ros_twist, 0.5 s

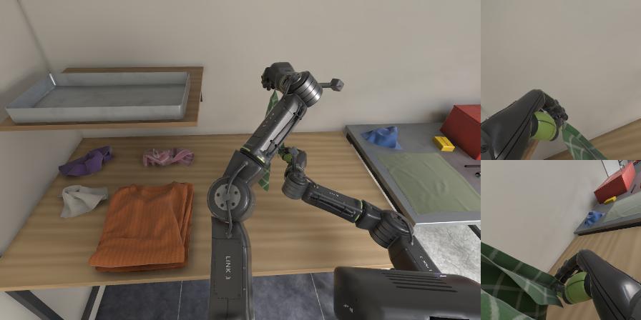R 699 5 180, 87 41 -28, 42 -91 0, 5, tips 15 36 124, 21 56 126, 4 57 125, -13 55 122, -28 57 110. L 691 58 437, 61 9 -79, -78 -11 -62, 0, tips 16 -51 119, 23 -55 125, 4 -57 126, -13 -51 122, -28 -53 109. Base. Camera -47 225 777, 76 -6 -65, -6 -100 1

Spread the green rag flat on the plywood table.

right_twist: {linear: {x: -0.001, y: 0.002, z: 0.000}, angular: {x: 0.00, y: 0.00, z: 0.00}}
right_gripper: {position: 0.000}
right_thumb: {thumb_x: 0.000, thumb_y: 0.019, thumb_z: -0.001}
right_index: {index_x: 0.000, index_y: -0.013, index_z: -0.002}
right_middle: {middle_x: 0.000, middle_y: -0.016, middle_z: 0.000}
right_ring: {ring_x: 0.000, ring_y: -0.010, ring_z: 0.000}
right_little: {little_x: -0.001, little_y: -0.010, little_z: 0.000}
left_twist: {linear: {x: 0.000, y: 0.000, z: 0.000}, angular: {x: 0.00, y: 0.00, z: 0.00}}
left_gripper: {position: 0.000}
left_thumb: {thumb_x: 0.000, thumb_y: 0.000, thumb_z: 0.000}
left_index: {index_x: 0.000, index_y: 0.000, index_z: 0.000}
left_middle: {middle_x: 0.000, middle_y: 0.000, middle_z: 0.000}
left_ring: {ring_x: 0.000, ring_y: 0.000, ring_z: 0.000}
left_little: {little_x: 0.000, little_y: 0.000, little_z: 0.000}
cmd_vel: {linear: {x: 0.000, y: 0.000}, angular: {z: 0.000}}
